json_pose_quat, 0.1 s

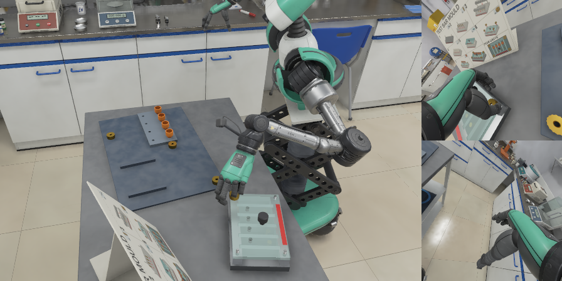R 390 -309 206, 0 0 -100, 100 0 0, 96, tips 15 -12 123, 21 106 124, 4 106 125, -13 107 122, -28 104 102. L 346 627 74, 4 8 -100, -48 -87 -9, 39, tips 17 -20 124, 24 -74 125, 7 -75 125, -10 -40 66, -22 -39 60. Base. Camera 397 1369 844, 0 -79 -61, -100 -2 3
{"right": {"position": [0.390, -0.309, 0.206], "rotation": [0.000, -0.707, -0.707, 0.001], "gripper": 0.096, "thumb": [0.015, -0.012, 0.123], "index": [0.021, 0.106, 0.124], "middle": [0.004, 0.106, 0.125], "ring": [-0.013, 0.107, 0.122], "little": [-0.028, 0.104, 0.102]}, "left": {"position": [0.346, 0.627, 0.074], "rotation": [0.044, -0.968, 0.248, -0.012], "gripper": 0.039, "thumb": [0.017, -0.020, 0.124], "index": [0.024, -0.074, 0.125], "middle": [0.007, -0.075, 0.125], "ring": [-0.010, -0.040, 0.066], "little": [-0.022, -0.039, 0.060]}, "base": [0.000, 0.000, 0.000]}

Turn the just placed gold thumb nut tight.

{"left": {"position": [0.328, 0.636, 0.074], "rotation": [0.042, -0.968, 0.248, -0.011], "gripper": 0.041, "thumb": [0.015, -0.018, 0.125], "index": [0.024, -0.073, 0.125], "middle": [0.006, -0.075, 0.126], "little": [-0.021, -0.038, 0.060]}}
